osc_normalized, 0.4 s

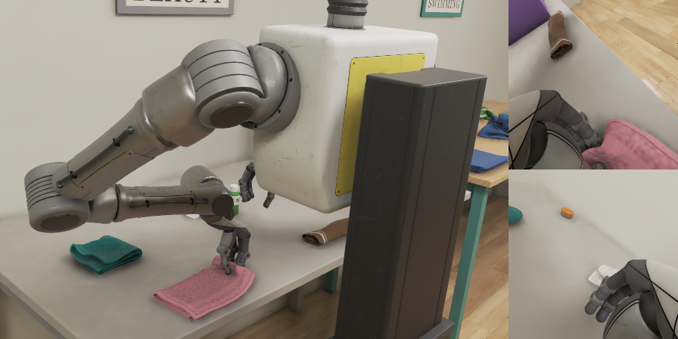R 470 -257 107, 2 11 -99, 97 24 5, 44, tips 14 21 134, 25 81 135, 6 81 135, -11 81 132. L 343 -53 17, -9 15 -98, -5 99 16, 7, tips 17 -42 132, 24 -64 134, 6 -67 134, -11 -65 131. Base. Camera -531 801 667, 66 -69 -31, -70 -71 7

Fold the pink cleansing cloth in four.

[0.000, 0.000, 0.000, 0.000, 0.000, 0.000, 0.15, 0.000, 0.000, 0.000, 0.000, 0.000, 0.000, 0.000, 0.000, 0.000, 0.000, 0.000, 0.000, -0.002, 0.012, 0.002, 0.000, 0.000, 0.000, 1.00, -0.002, -0.019, -0.004, 0.000, 0.017, -0.007, 0.000, 0.012, -0.002, 0.000, 0.018, 0.001, 0.000, 0.000, 0.000]
